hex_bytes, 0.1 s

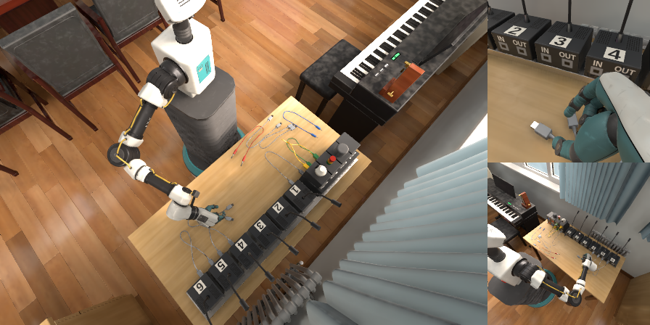R -116 1117 170, 38 82 42, 74 0 -67, 16, tips 15 25 124, 15 69 125, 6 43 74, -10 40 66, -22 40 59. Base. Camera 1199, 0 94 35, 100 0 0

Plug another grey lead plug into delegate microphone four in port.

7DE7FF82478F887887D43800800800800800800800800800800800800800800800800800800
